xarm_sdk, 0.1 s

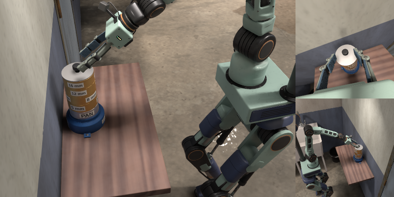R 605 -42 1132, 74 -14 -66, -19 -98 0, 70. Camera 628 863 1748, -18 -72 -67, -97 25 0
arm.set_servo_cartesian([605.0, -41.7, 1132.3, -179.7, -48.9, -11.1])
arm.set_gripper_position(429)

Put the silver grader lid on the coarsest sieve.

arm.set_servo_cartesian([576.2, -37.3, 1149.3, -179.8, -48.8, -11.4])
arm.set_gripper_position(478)
